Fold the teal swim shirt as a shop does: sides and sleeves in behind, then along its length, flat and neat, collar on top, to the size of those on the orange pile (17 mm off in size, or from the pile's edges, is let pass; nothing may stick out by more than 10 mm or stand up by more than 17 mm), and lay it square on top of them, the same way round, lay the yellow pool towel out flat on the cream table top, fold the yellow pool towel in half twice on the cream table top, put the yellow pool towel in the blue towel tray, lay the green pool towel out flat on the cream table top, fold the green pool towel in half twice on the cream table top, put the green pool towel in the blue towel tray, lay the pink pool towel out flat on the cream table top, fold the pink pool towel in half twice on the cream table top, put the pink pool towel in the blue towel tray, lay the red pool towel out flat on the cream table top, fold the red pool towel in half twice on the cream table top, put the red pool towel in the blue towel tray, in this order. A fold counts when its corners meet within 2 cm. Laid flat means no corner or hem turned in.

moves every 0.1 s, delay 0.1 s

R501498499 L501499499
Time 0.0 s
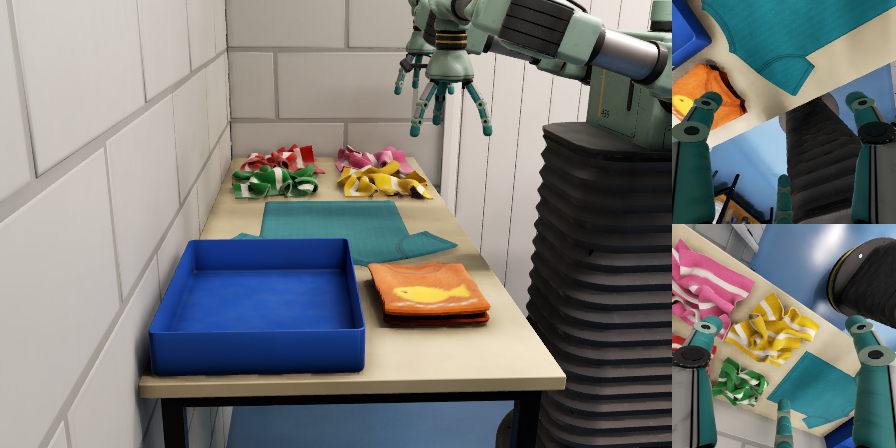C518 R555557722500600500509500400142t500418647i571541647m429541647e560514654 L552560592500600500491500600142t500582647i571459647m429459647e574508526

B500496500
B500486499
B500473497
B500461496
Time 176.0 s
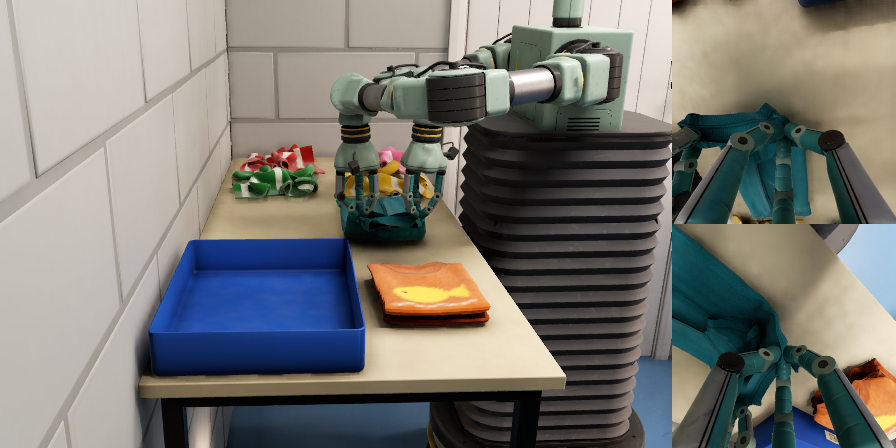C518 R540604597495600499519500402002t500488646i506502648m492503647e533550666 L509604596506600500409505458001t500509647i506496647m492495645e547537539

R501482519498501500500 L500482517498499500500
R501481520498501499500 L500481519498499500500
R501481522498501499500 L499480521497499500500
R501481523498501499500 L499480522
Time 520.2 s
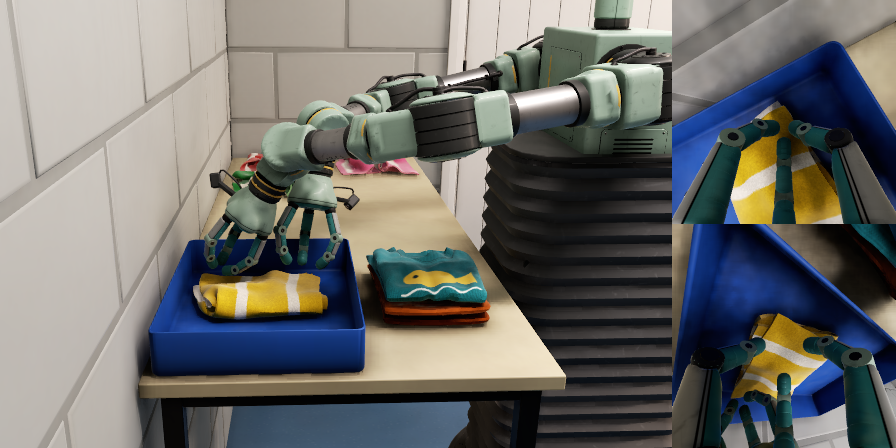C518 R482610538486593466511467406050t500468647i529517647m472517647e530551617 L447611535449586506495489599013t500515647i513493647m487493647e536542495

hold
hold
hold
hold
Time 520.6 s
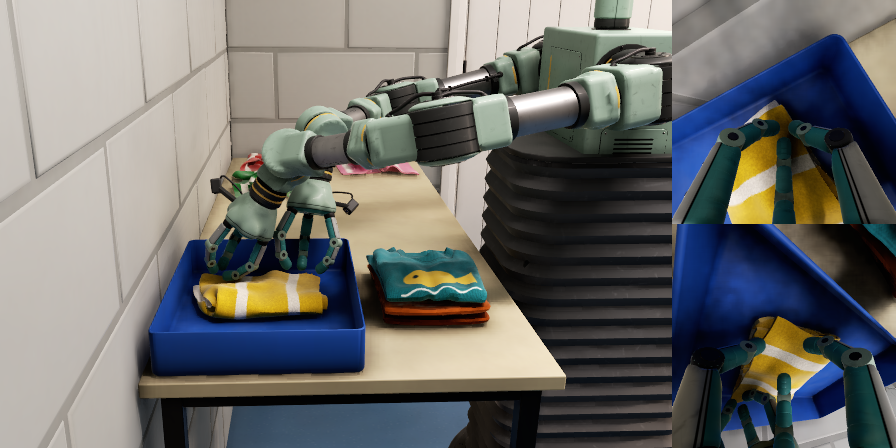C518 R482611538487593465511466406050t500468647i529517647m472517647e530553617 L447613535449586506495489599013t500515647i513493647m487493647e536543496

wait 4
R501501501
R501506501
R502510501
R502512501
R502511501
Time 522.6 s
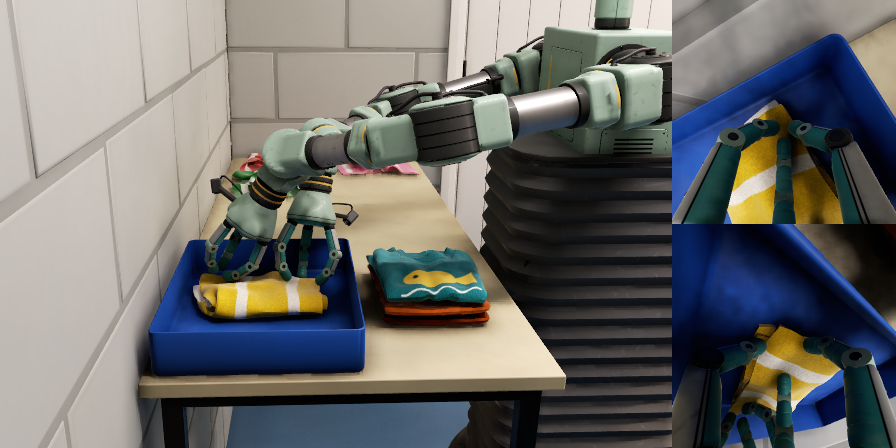C518 R482617538487593465511467406049t500469646i529517647m472517647e531556616 L447613535449586506495489599013t500515647i513493647m487493647e536543496

R502501501t500495502 L502505501
Rt500495502 L501506501
Rt500494502 L501505501
L501504501
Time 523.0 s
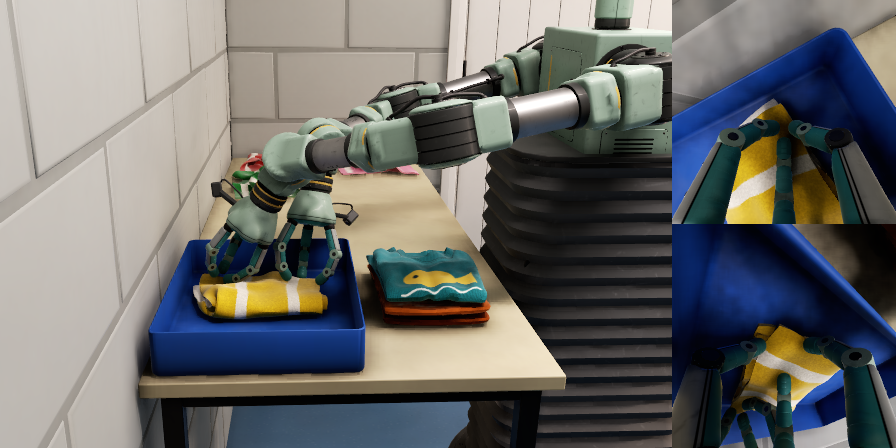C518 R482617538487593465511467406049t500468646i529517647m472517647e531556616 L447615535449586506495489599013t500515647i513493647m488493647e536544496

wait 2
Rt500494501 Lm499500500
hold
Rt500493501
Lm499499500
hold
L501499501m498499500
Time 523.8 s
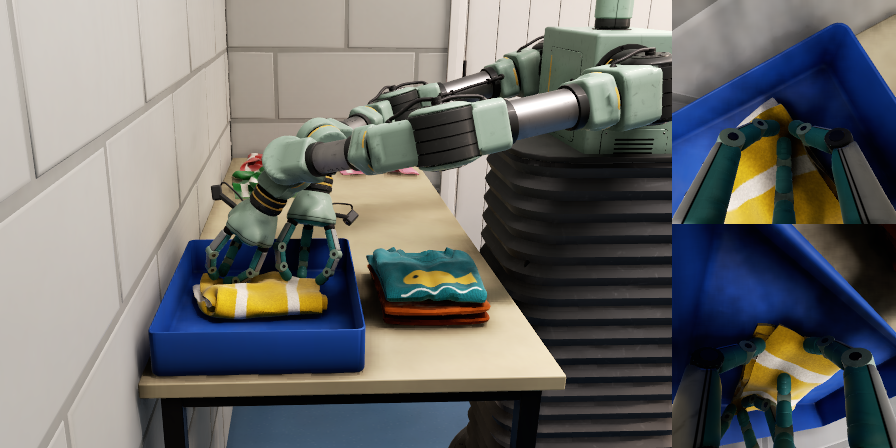C518 R482617538487593465511467406050t500467646i529517647m472517647e531556616 L447616535449586506495489599013t500515647i513493647m488493646e536545496

L501500501
hold
Rt500493502 L499501501
L498501500
L496501500m498499501
L495501500
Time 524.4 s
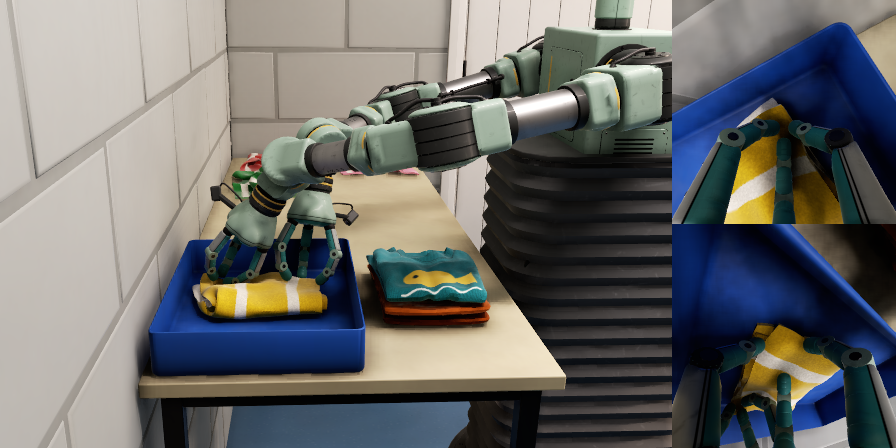C518 R482617538487593465511466406050t500467646i529517647m472517647e531556616 L447616535449586506495489599013t500515647i513493647m488493646e536546497

L495501500
L495501500
L495500500m499499502
Rt500494502 L494500500m499498502
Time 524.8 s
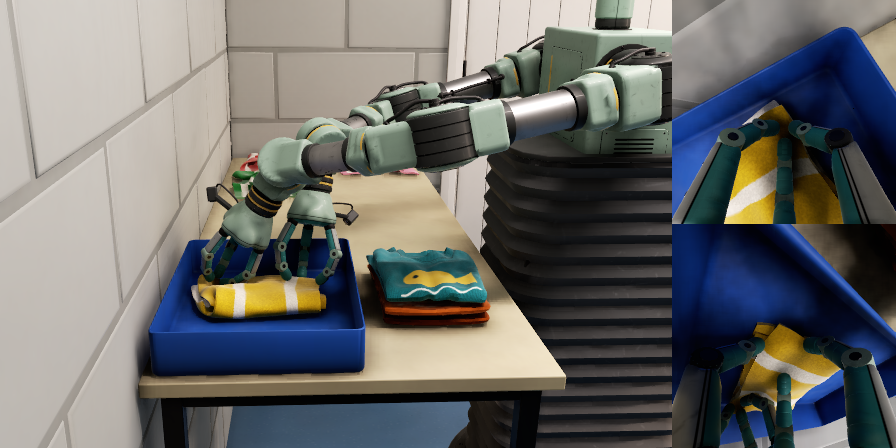C518 R482617538487593465511466406050t500467647i529517647m472517647e531556616 L445616535449586506495489599014t500515647i513493647m487493646e535546499

L494500500m500498502
L494501500
L495501500
Lm500497501
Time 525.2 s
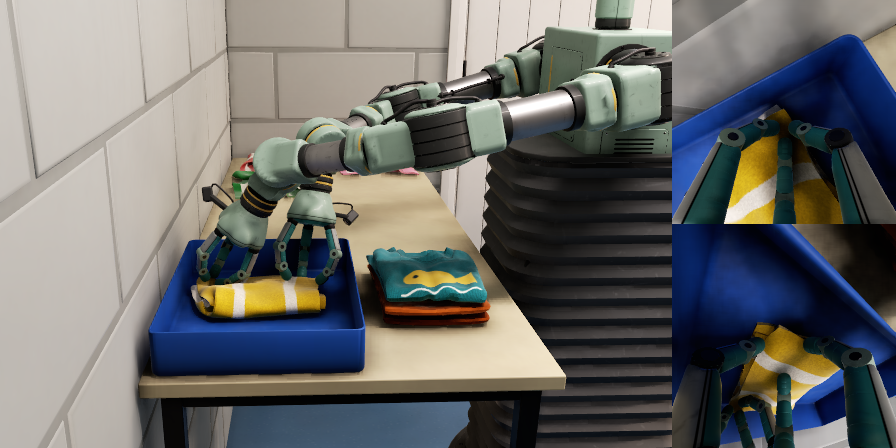C518 R482616538487593465511467406050t500467647i529517647m472517647e531556616 L443616535449586506495489599014t500515647i513493647m487494647e535547501

L498500500
Lm501497500
hold
Rt500494501
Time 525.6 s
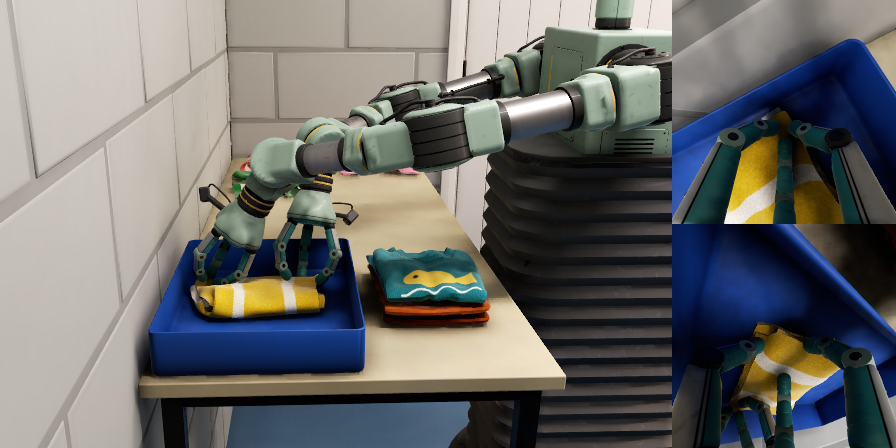C518 R482616538486593465511467406050t500467647i529517647m472517647e531556616 L442616535449586506495489599014t500515647i513493647m487494647e534547503

hold
Lm500497501
hold
Lm500496501
R502499502 L501497500t500508500i507496500m492492501
R502493502 L502491500t500516500i514492500m483487500
R502485503 L503482499m481486500
R501477503 L506475500m482488499
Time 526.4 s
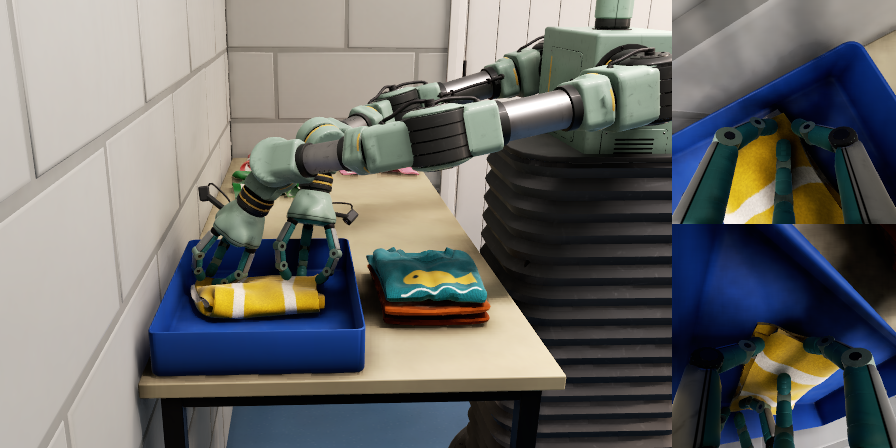C518 R482616538487593465511467406051t500466647i529517647m472517647e531555616 L442616535449586506495489599025t500522647i518490647m484489646e534547502

R502470504t500498500 L509469499m486492499
R503466506t500503499 L512465499i501499500
R505465508t500505499 L515465498m502503501
R507466509t500505499 L518466498m507506501
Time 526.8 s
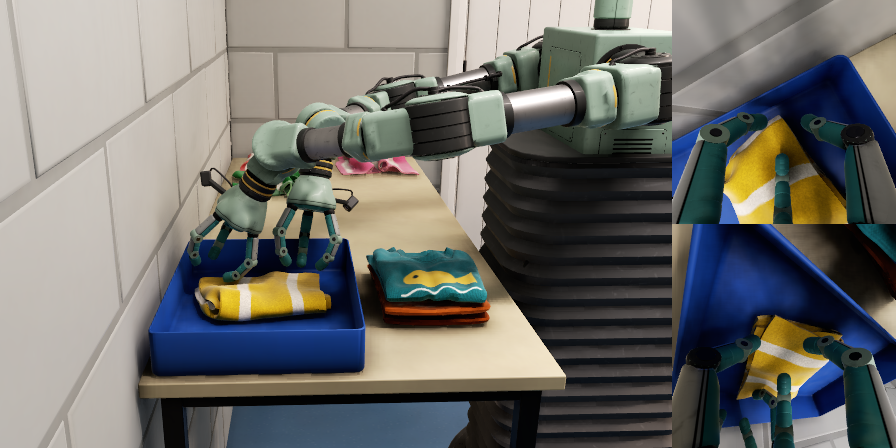C518 R482609539487593465511466406054t500462647i529517647m472517647e529551618 L443608534449586506495489599052t500531647i526485647m466478645e535541498

R508470509 L519470497m508507501
R509474509 L518476497
R508481507 L515482497
R505488505
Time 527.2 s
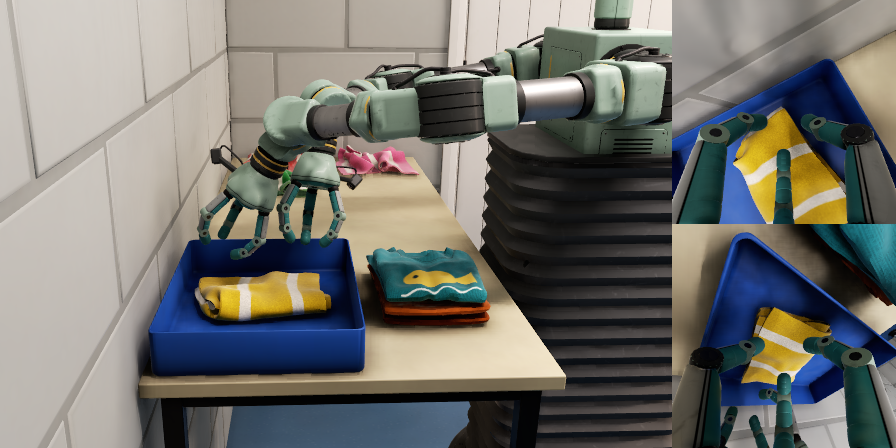C518 R484599541487593465511466406051t500467647i529517647m472517647e528546623 L448598533448585506495489599046t500531647i526485647m473484646e537534491

hold
hold
hold
R502496503t500503500i498498500m502499500 L504495502501498499500
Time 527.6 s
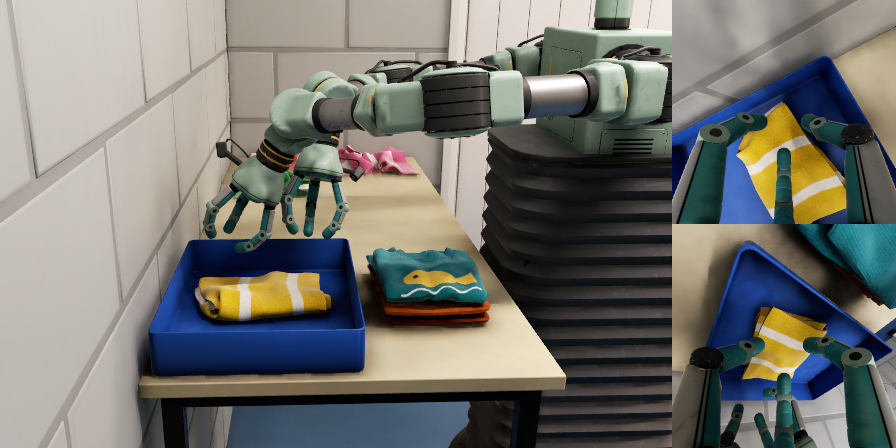C518 R485597542487593465511466406051t500467647i529517647m472517647e527544625 L451596532449586506495489599045t500531647i526485647m473485646e538532489

R502494505501500500500t500507498i491495497m509495497 L506491502501495498500
R502492507t500502500i498499500m502499500 L508488502502493497500
R502491508502500500500t500508498i490494497m510494497 L509486503502491496500
R503491509502500500500t500498501i503502501m497502501 L510485503503490496500
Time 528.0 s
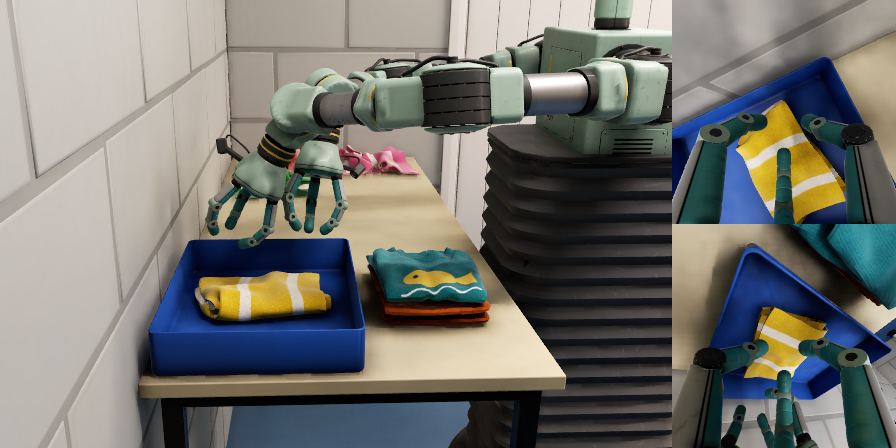C518 R485595543487593466511467406040t500471646i524514646m476514646e527543625 L452594532450587505489488599045t500531647i526485647m473485646e538531489

R503490510502500500500 L511483503503489495500
R503489511503500500500 L512481502504488495500
R503488512503500500500 L512480503504487494500
R503487512503500500500 L513480503504485494500
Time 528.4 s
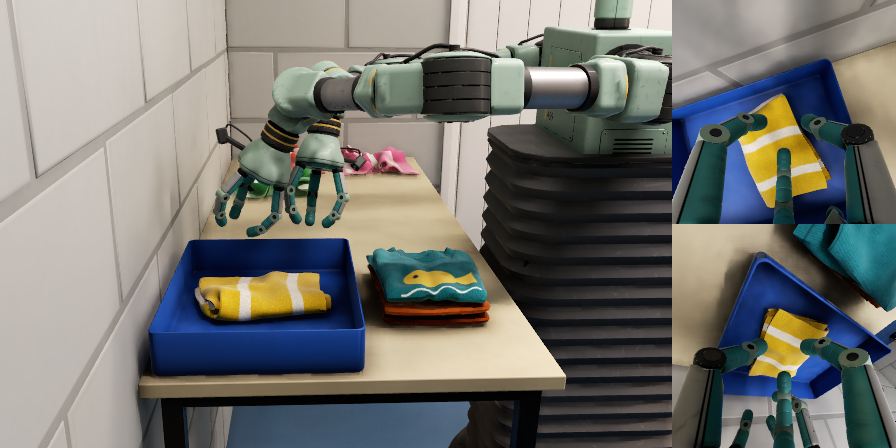C518 R486592546487594468511470405044t500470646i526515646m474515646e527541627 L455589533454589503477485596045t500531647i526485647m473485646e538527489

R503487513503500500500 L514479503504484493500
R503487514503500500500 L515479503504484494500
R503486515504500500500 L515479503505483494500
R503486515504500501500 L516481503505482495500
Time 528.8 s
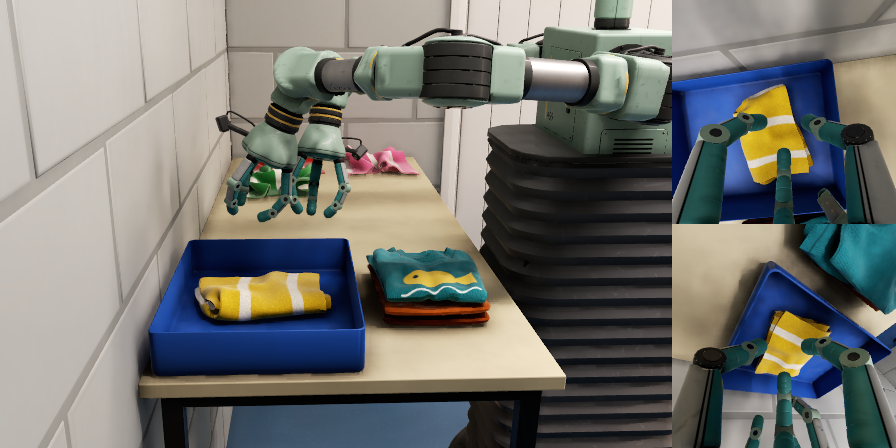C518 R486589550487595472510473404045t500470646i526515646m474515646e526537629 L459583533460592500460483590045t500531647i526485647m473485646e538522490

R503486516504500500500 L516483503505481495500
R502486517504500501500 L516486503505480496500
R502487518503501500500 L516488503505480497500
R502488519503500500500 L516490503505479498500
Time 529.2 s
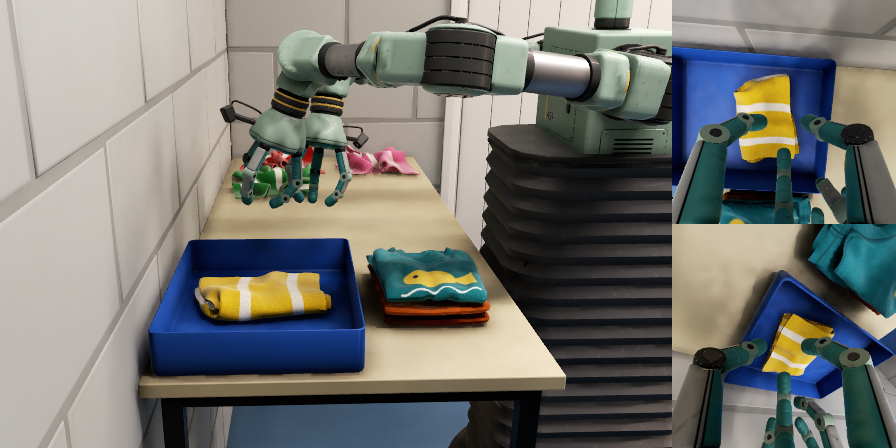C518 R487585555486596476511477403045t500470646i526515646m474515646e526533632 L464578534466594497441481578045t500531647i526485647m473485646e538518490

R502488519503500500500 L517490503505478499500
R501489520504500500500 L517491503505478499500
R501490520504501500500 L518491503505477498500
R500490520504501501500 L517492503505477498500
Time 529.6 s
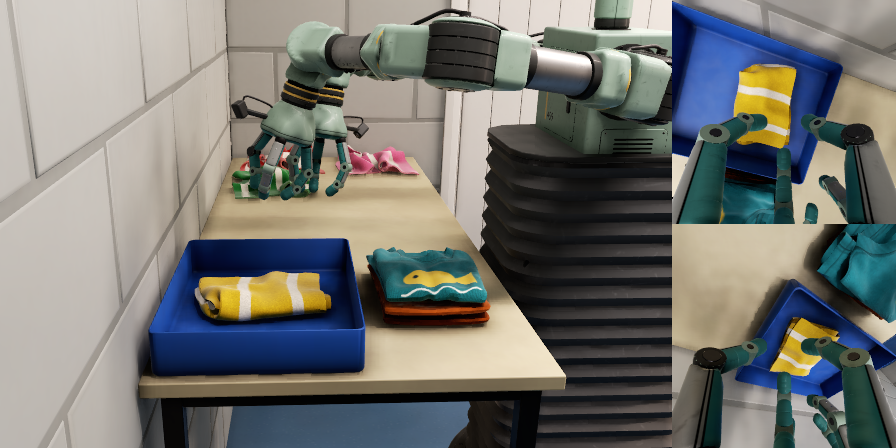C518 R487582561486597479510481402045t500470646i526515646m474515646e526530636 L469576535468595495424477561045t500531647i526485647m473485646e539516489

R500491521 L517492503505477498500
R500492521503500500500 L517492504505476499500
R499493522503500500500 L518492504505476499500
R499493522504500500500 L518492504505476499500
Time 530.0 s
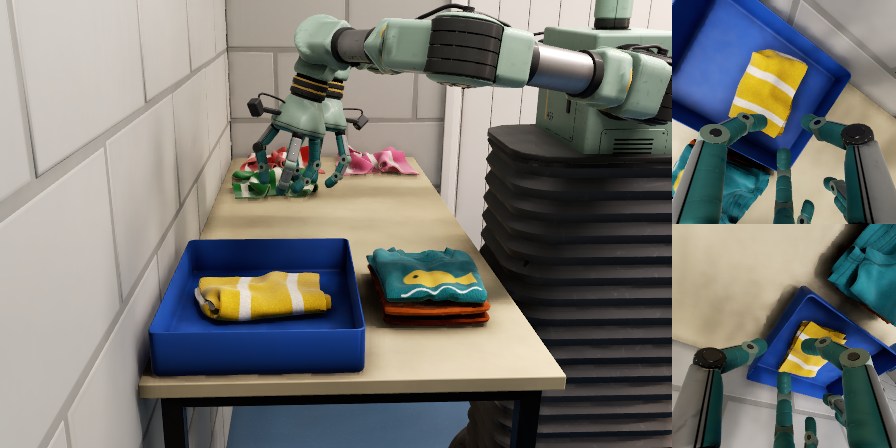C518 R487579567486597483510484402045t500470646i526515646m474515646e526527640 L474574535471595492411476538045t500531647i526485647m473485646e540515489

R499493522 L517492503505476498500
R500493522503500500500 L517493503506476498500
R499493523503500501500 L517493503506476499500
R499493523503500501500 L517494503506476499500
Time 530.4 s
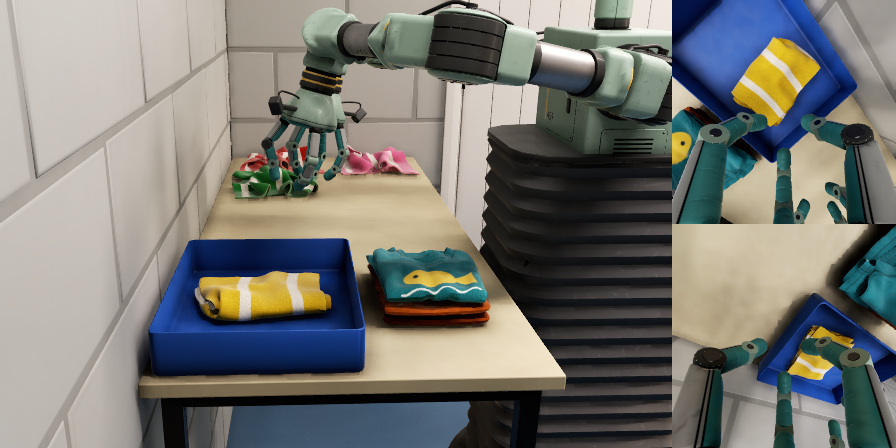C518 R486577574486598486510487401045t500470646i526515646m474515646e527524645 L479572536475596491404476512045t500531647i526485647m473485646e540514488

R499493523503500501500 L516494503506476499500
R500494523503500500500 L516494503506476499500
R500494522503501500500 L516495503505476499500
R499494522503501500500 L515495503505477499500
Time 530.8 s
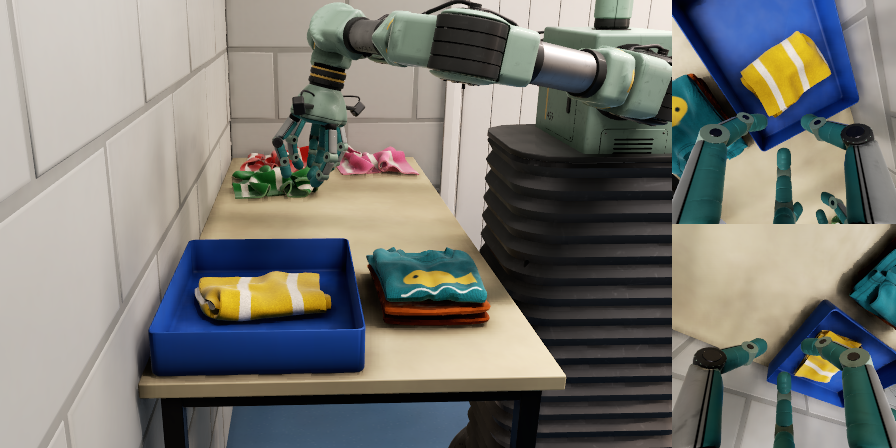C518 R485576581485598489510491401045t500470646i526515646m474515646e528522649 L484570537478597491404477484045t500531647i526485647m473485646e541514487

R499494522503500501500 L515495503505477499500
R499495523503500501500 L514496502506477499500
R499496522 L514496502506478499500
R500496522502500500500 L514496502506478499500
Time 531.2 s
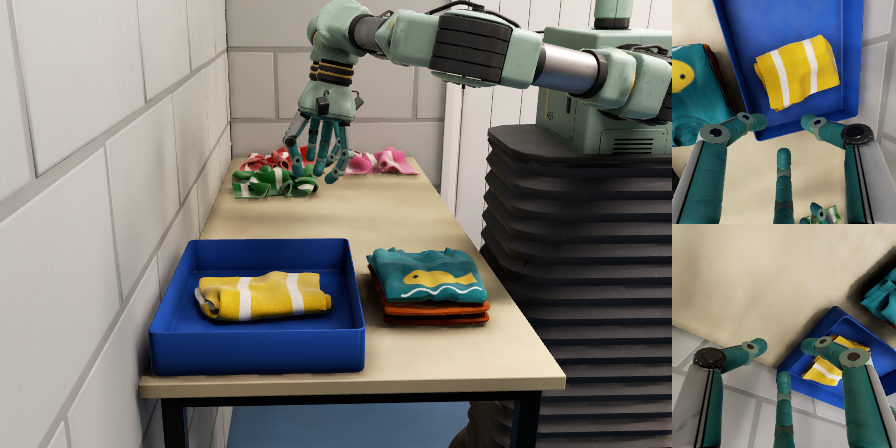C518 R485574588484598493510494401045t500470646i526515646m474515646e529520654 L489569538481598492411480459045t500531647i526485647m473485646e541514486

R500496521502500500500 L513496502505479499500
R500496520502500500500 L512496502505480500500
R499496520502500501500 L512497503505481500500
R499497519 L511497502505481500500
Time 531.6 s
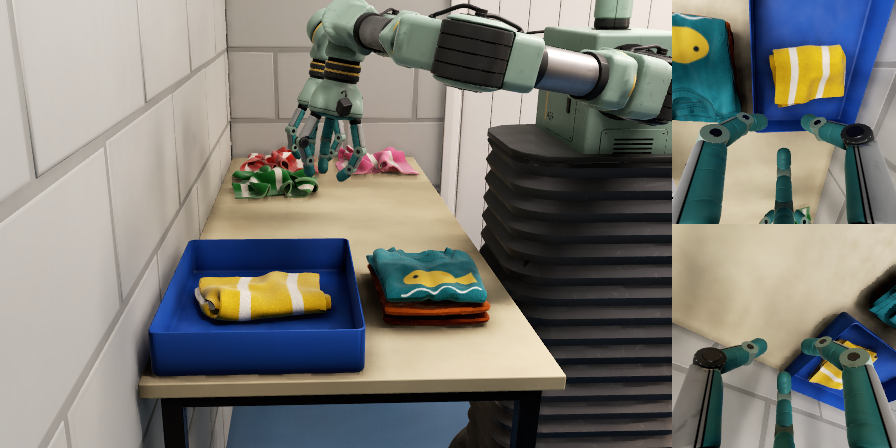C518 R484574595484599495510496401045t500470646i526515646m474515646e530519658 L492568538483598494423483439045t500531647i526485647m473485646e542515484

R499497519502501501500 L511498502505482499500
R500498518 L510498502504483499500
R500498517 L509498502504484499500
R500498516501500500500 L509498502504484500500
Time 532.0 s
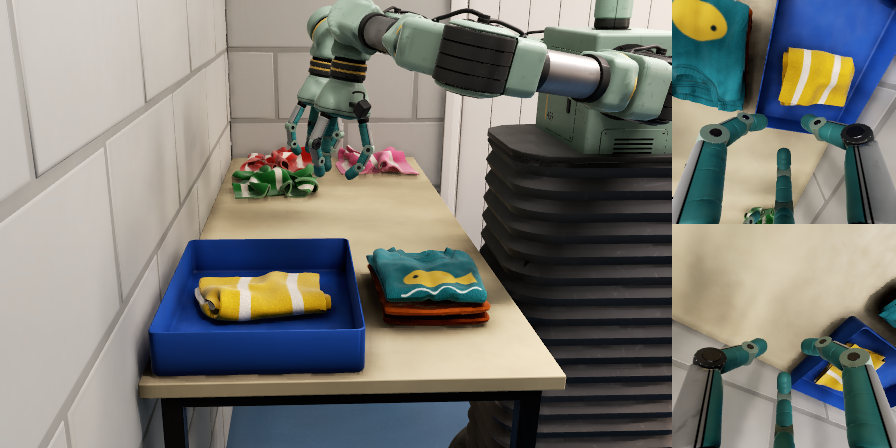C518 R484573601483599496509498400045t500470646i526515646m474515646e531518662 L496568539485599496436487424045t500531647i526485647m473485646e542517483

R500498515501500500500 L508498502504485500500
R500498513 L508498502504487500500
R500498512501500500500 L507499501503488500500
R500498511 L506499501503490500500
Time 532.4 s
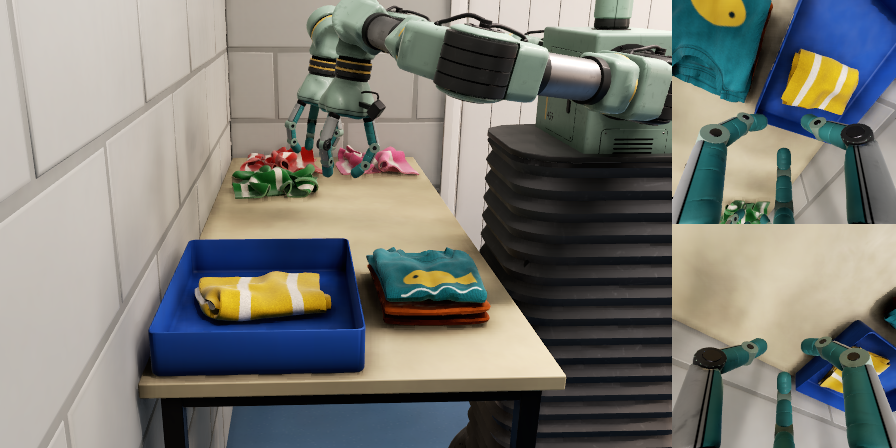C518 R483573606483599497509499400045t500470646i526515646m474515646e532518666 L498568540486599498449491414045t500531647i526485647m473485646e543519481

R501498509501500501500 L505499501502491500500
R501499507 L504498501
hold
hold
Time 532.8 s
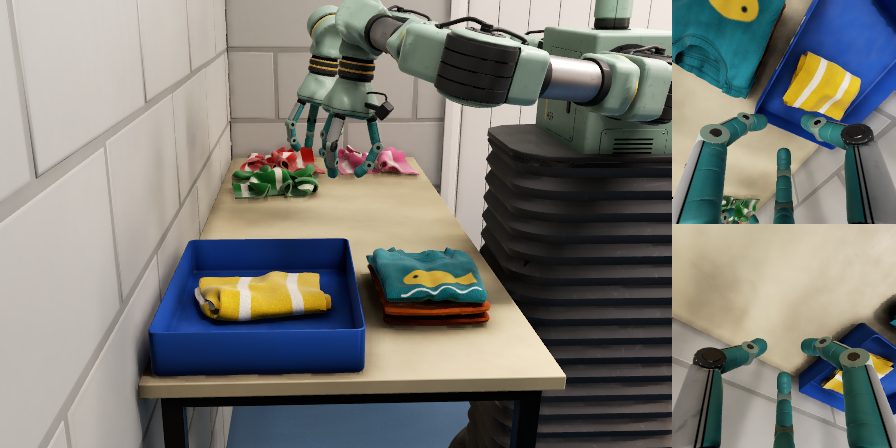C518 R483573608483598498509500400045t500470646i526515646m474515646e533517668 L499568540486599499457493410045t500531647i526485647m473485646e543520481

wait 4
R501499499
hold
hold
hold
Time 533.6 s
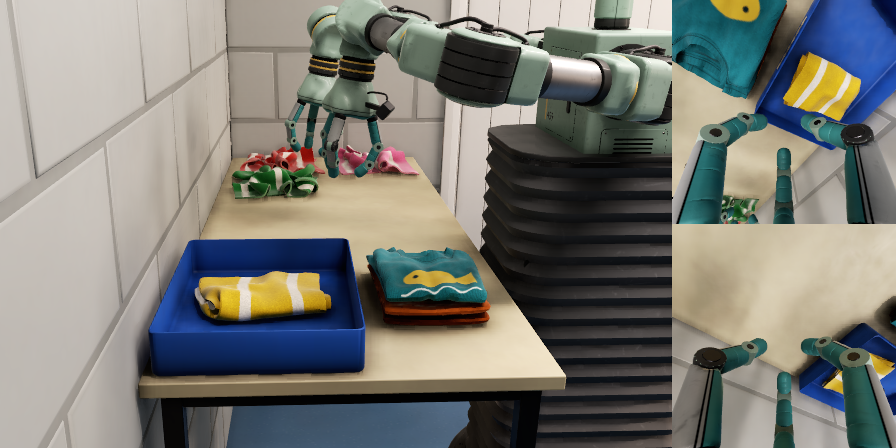C518 R483573608483598498509500400045t500470646i526515646m474515646e533518668 L499568540486599499458493410045t500531647i526485647m473485646e543520481

hold
B500498500
B500491501
B499481502
B499471503
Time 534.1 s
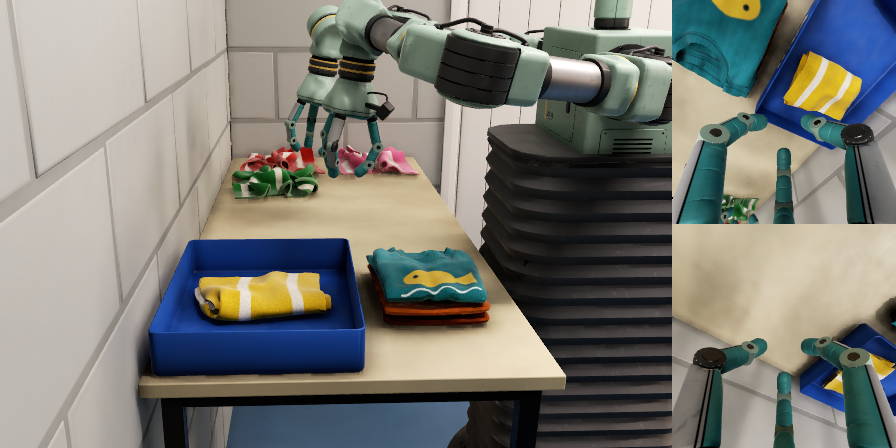C518 R483573609483598499509500400045t500470646i526515646m474515646e533518669 L499568541486599499458493410045t500531647i526485647m473485646e543520482

B498461503
B498452504
B498446505
B498441506
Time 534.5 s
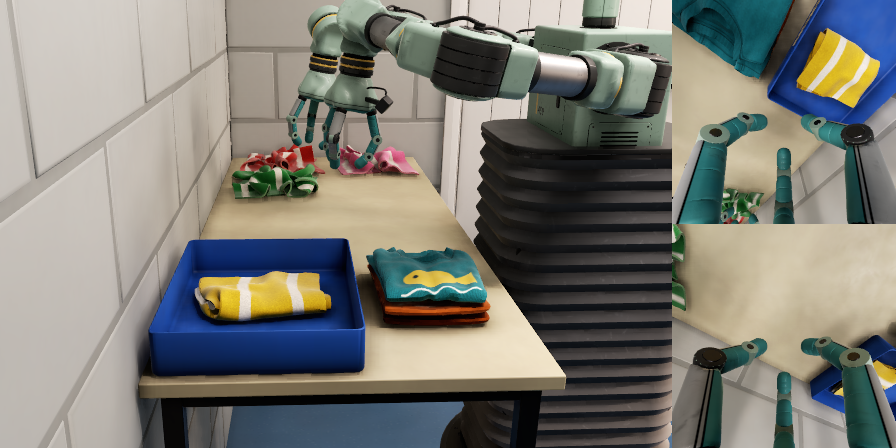C518 R483573627483598498510500401045t500470646i526515646m474515646e532518684 L500568558486599499459493409045t500531647i526485647m473485646e544520497

B498436506
B498433507
B498432506
B498433506
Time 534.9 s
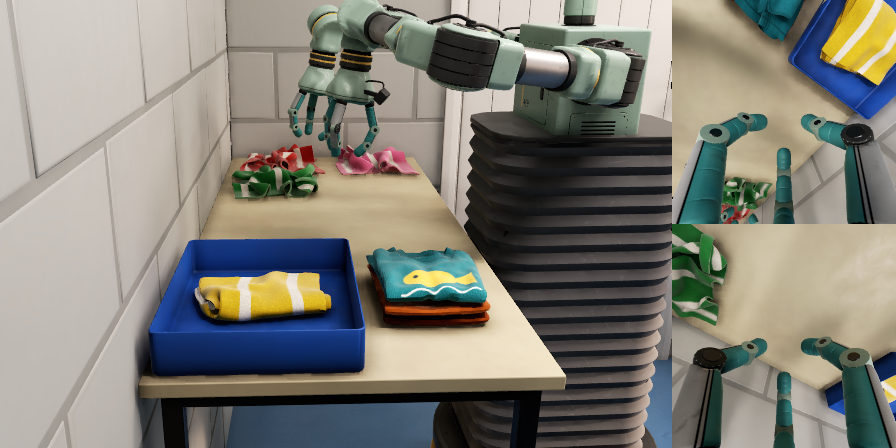C518 R482573651483598498512500401045t500470646i526515646m474515646e530518709 L500568583486599498461493408045t500531647i526485647m473485646e546520522

B498435506
B498439506
B498444505
B498450505
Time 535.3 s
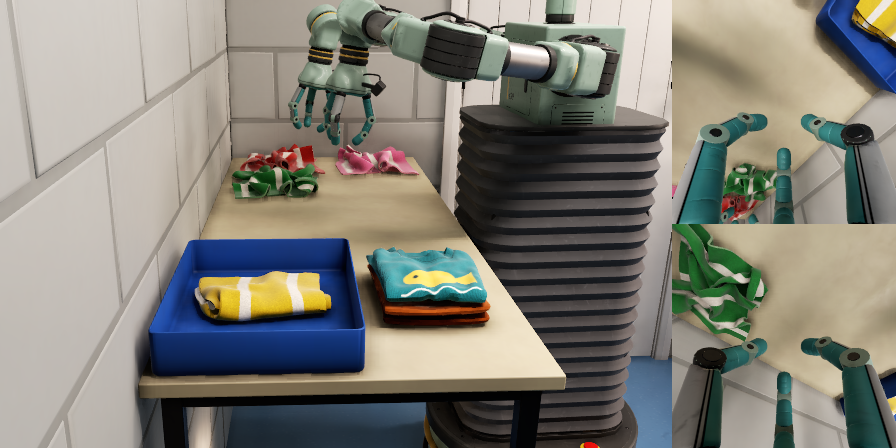C518 R480573676483598497514500401045t500470646i526515646m474515646e528518735 L500568609486599498462493408045t500531647i526485647m473485646e546520548

B498458504
R502498497 B499467503
B499477502
B500487501
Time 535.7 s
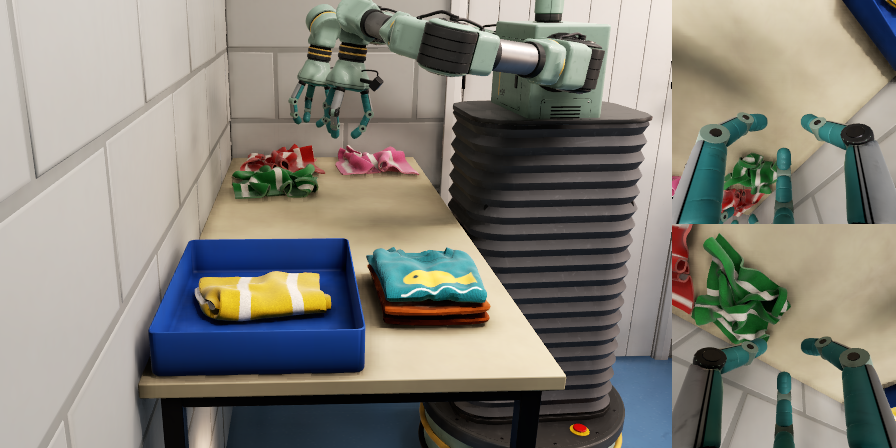C518 R479573692483598497515499401045t500470646i526515646m474515646e526518752 L499568624486599497463492407045t500531647i526485647m473485646e547520566

hold
hold
hold
hold
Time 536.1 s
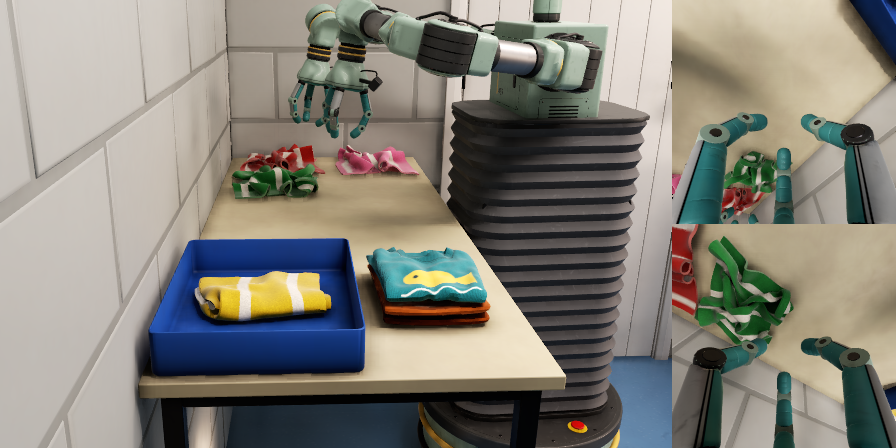C518 R479573692483598497515500401045t500470646i526515646m474515646e525517755 L499568625486599498463493407045t500531647i526485647m473485646e547520569

L501498502500500500500
hold
L501499501
hold
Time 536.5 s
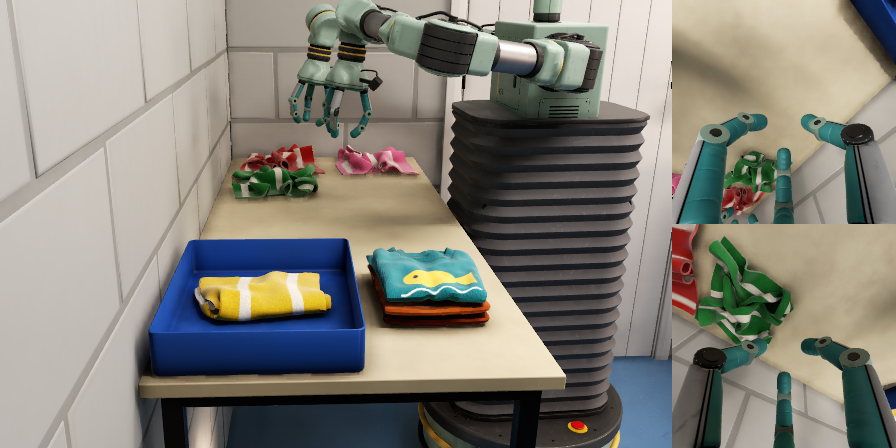C518 R479573693483598497515500401045t500470646i526515646m474515646e525518755 L499568625486599498463493407045t500531647i526485647m473485646e547520569

hold
hold
hold
R502499504500497498500 L500500498500501500500
R504499506500494496500 L498501496500502500500
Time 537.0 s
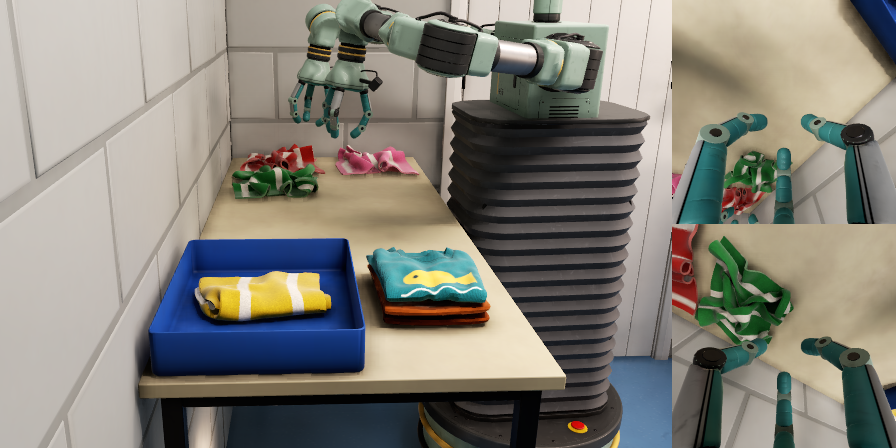C518 R479573692483598497515500401045t500470646i526515646m474515646e525518755 L499568625486599498463493407045t500531647i526485647m473485646e547520569

R505501510500490494500 L496503492500503499500
R506502512500488493500 L495505490500504499500
R506506515500485492500 L494506488499505499500
R507509516500483491500 L494507487499505499500
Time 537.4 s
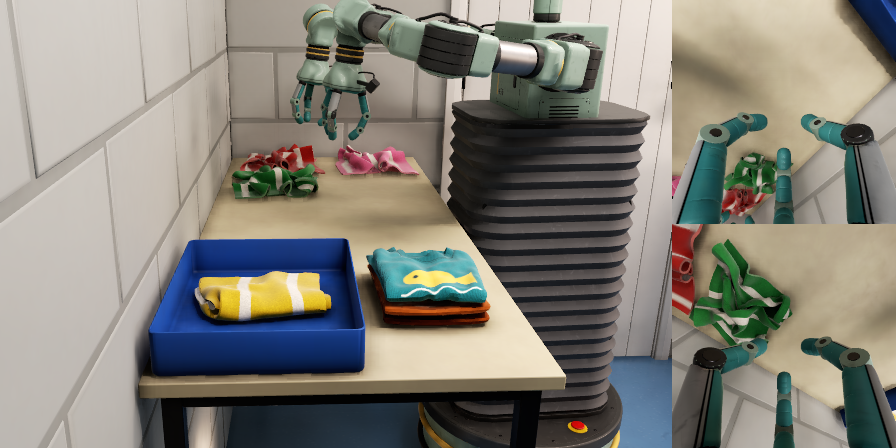C518 R480574695488599496523499403045t500470646i526515646m474515646e526518756 L498569623487599499461493408045t500531647i526485647m473485646e547520568

R507513517499480490500 L493507485499506499500
R507517517498479490500 L492508484500507499500
R507522516498478490500 L491509483500507499500
R507526516497478491500 L491509483500507498500
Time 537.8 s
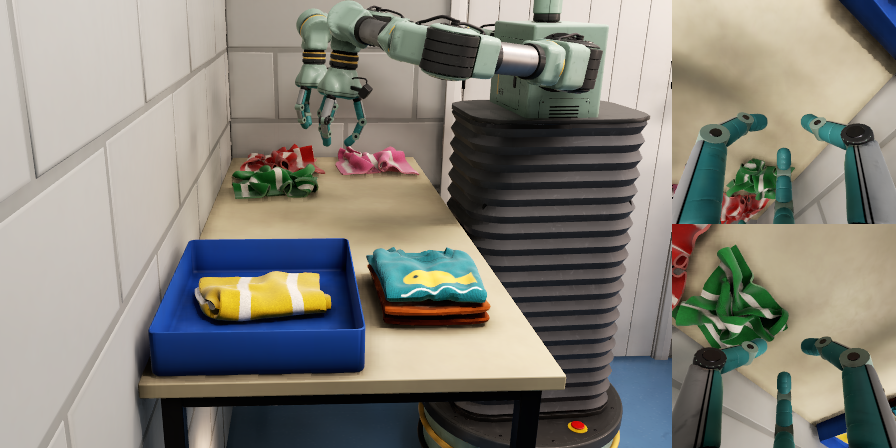C518 R482577700500600494542495410045t500470646i526515646m474515646e527519759 L495572619488599498455493411045t500531647i526485647m473485646e548521567

R506530515497477491500 L490509483499507498500
R505532514496477492500 L490508482499508499500
R504534513496477493500 L490508482499508499500
R503535511495478494500 L491509483500507499500
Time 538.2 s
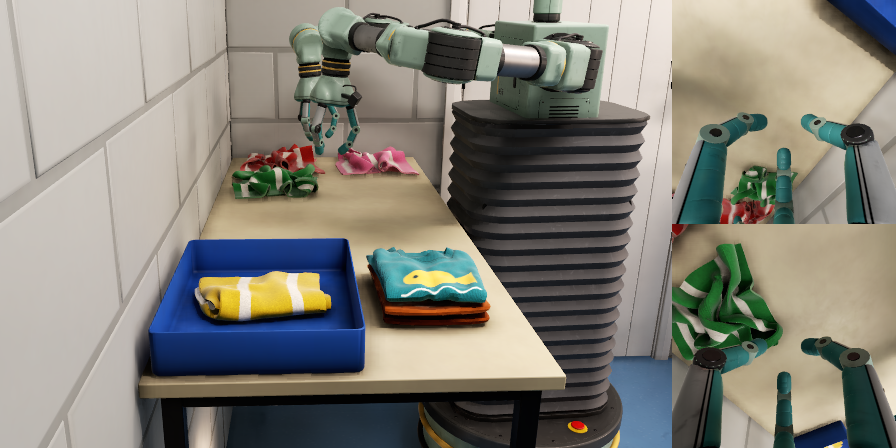C518 R484587705512599492562487423045t500470646i526515646m474515646e527524760 L492575613490600499448494415045t500531647i526485647m473485646e549523565

R502535509495479495500 L492508484500507499500
R501535508495480496500 L492508485500506499500
R501537507495481497500 L493507486499506499500
R501539506494483498500 L493506487499505499500
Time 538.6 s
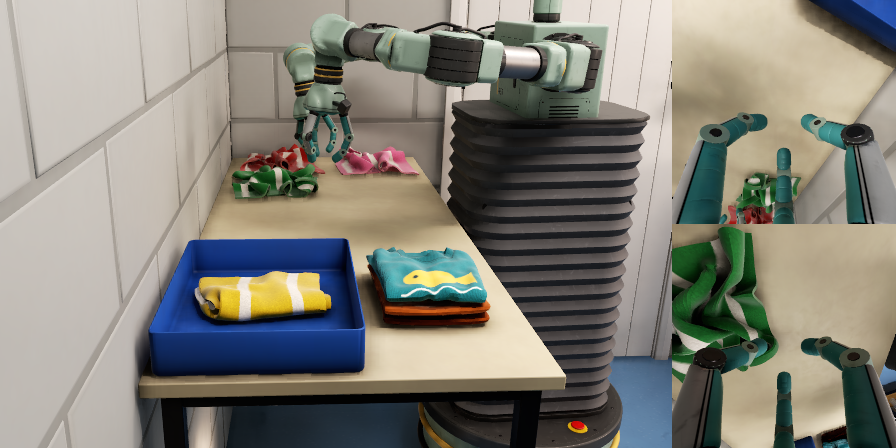C518 R485598708520598491578478441045t500470646i526515646m474515646e526531760 L489578608492600500441495419045t500531647i526485647m473485646e549524564

R501537504495486498500 L495505490499505499500
R501532503496489499500 L496504492500504499500
R501521502497493499500 L498502495
R501511501
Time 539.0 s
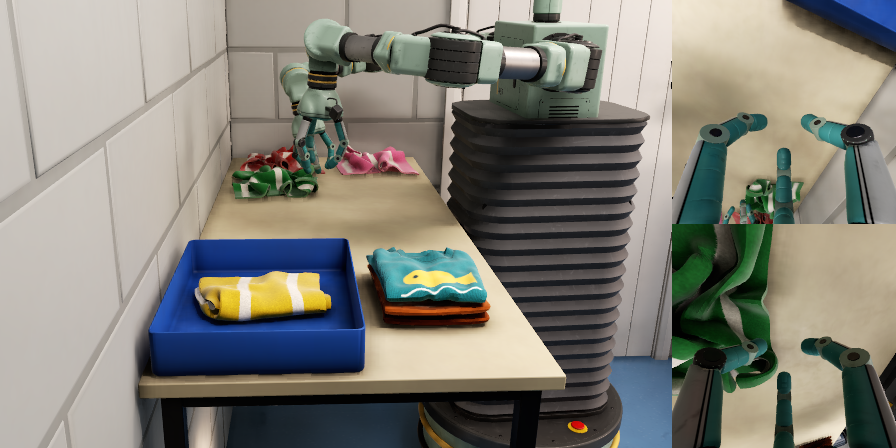C518 R485610709524596489586473456045t500470646i526515646m474515646e525538758 L486580604493600499437495423045t500531647i526485647m473485646e549524565

hold
hold
hold
R501500500
R501505500
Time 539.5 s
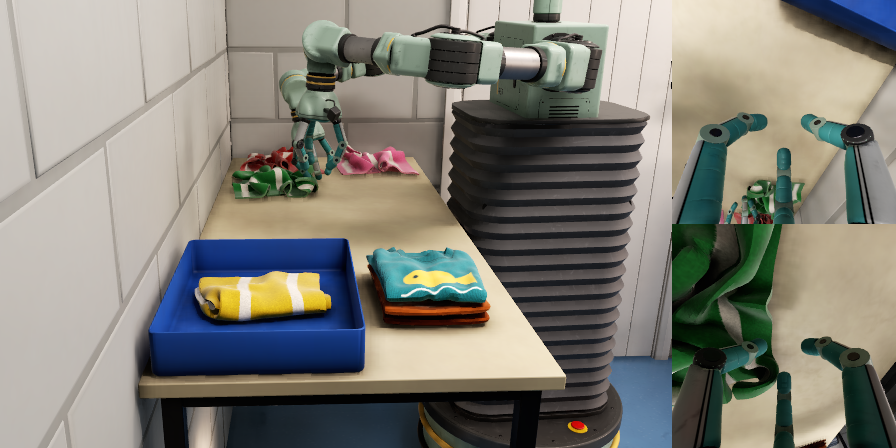C518 R485613709525596488587472459045t500470646i526515646m474515646e525540758 L486581604493600500436495423045t500531647i526485647m473485646e549525565

R502511500
R502514500
R502514500
R501511500
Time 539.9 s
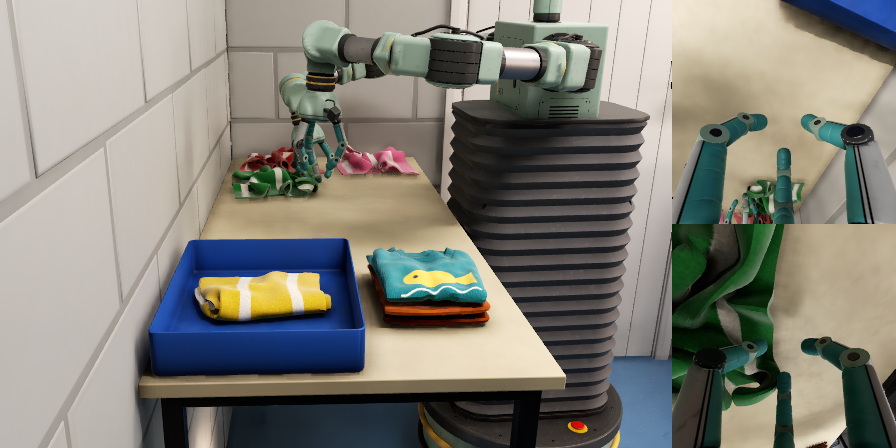C518 R485616709525596488587472459045t500470646i526515646m474515646e525542757 L486581603493600500436495423045t500531647i526485647m473485646e549525565

R501508501
hold
R502503500
R504501495
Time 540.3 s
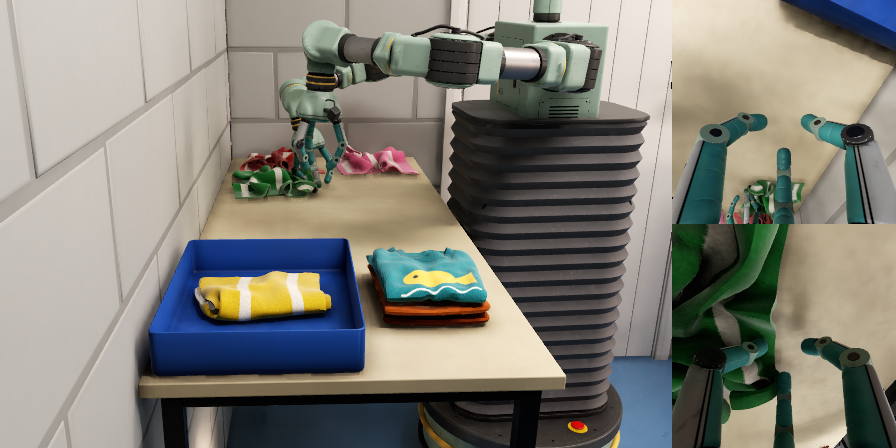C518 R485619709525596488587472459044t500471646i526515646m474515646e525543757 L486581604493600500436495423045t500531647i526485647m473485646e549525565

R505500489t500498501
R507500483
R508500480
R510500477t500497501
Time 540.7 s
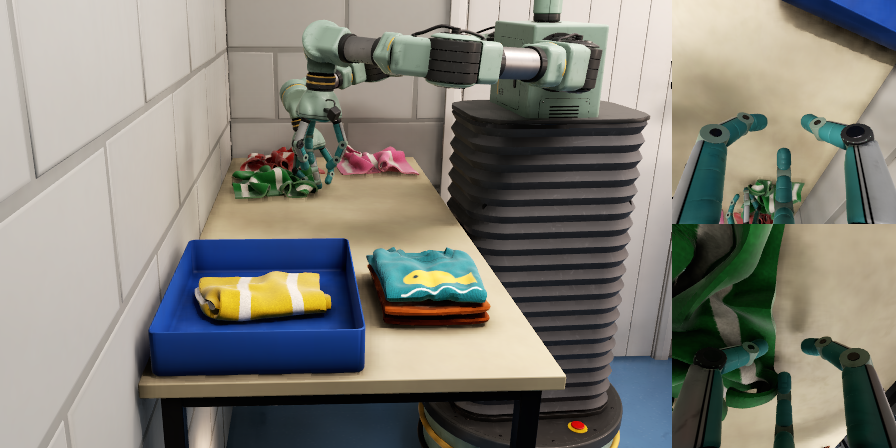C518 R485619707525596488587473459044t500471646i526515646m474515646e525544756 L486581604493600500436495423045t500531647i526485647m473485646e549525565

R511500475
R512500472
R512501470
R513501468t500498501
